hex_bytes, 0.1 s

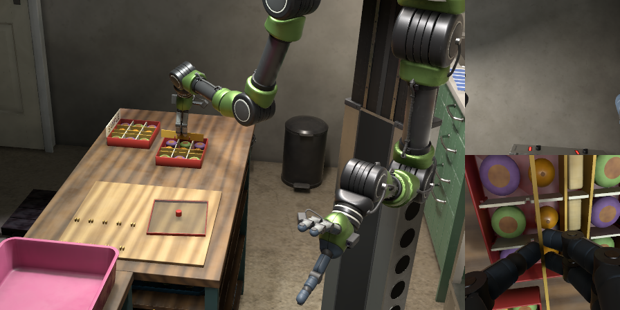R -151 937 2050, -7 99 -10, -8 -10 -99, 0, tips 0 -8 145, 12 7 146, -12 7 147. L 151 659 899, -57 -1 -82, 0 100 0, 126, tips 0 75 145, 12 -74 147, -12 -74 147. Base. Camera 1023, 1 45 89, 100 -3 0

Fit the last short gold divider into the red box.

8017FA804800800800FFF800800800800800800800800800800800800800800800000800800800800800800800800800800800800
